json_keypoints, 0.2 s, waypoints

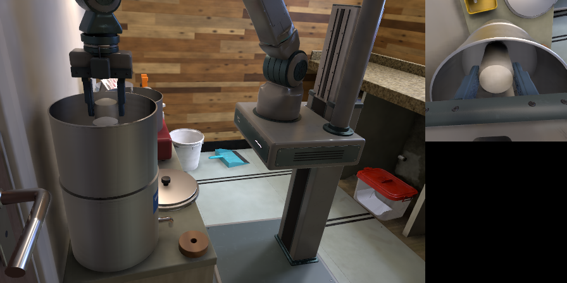R 584 249 1021, 0 0 -100, -100 3 0, 49. Camera 518 877 1252, -24 -87 -44, -97 23 7
{"arm": {"points": [583.4, 249.1, 1141.2, 618.4, 248.1, 1021.3, 549.3, 250.2, 1021.1]}}

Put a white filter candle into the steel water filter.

{"arm": {"points": [581.4, 249.2, 1141.2, 609.9, 235.4, 1021.7, 557.9, 263.4, 1020.7]}}
